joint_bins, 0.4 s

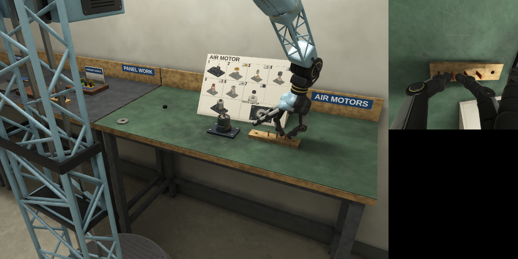R joints 70 94 41 65 -59 47 -112, 575 -526 48, -1 13 -99, -5 99 13, 8, tips 0 -17 175, 30 124 157, 0 15 178, -30 125 157. Torso joints 918. Camera -506 -778 625, 75 47 -47, 53 -85 -2

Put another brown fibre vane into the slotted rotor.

128 128 128 128 128 128 128 0 128 132 128 128 128 128 128 124 128 128 128 128 128
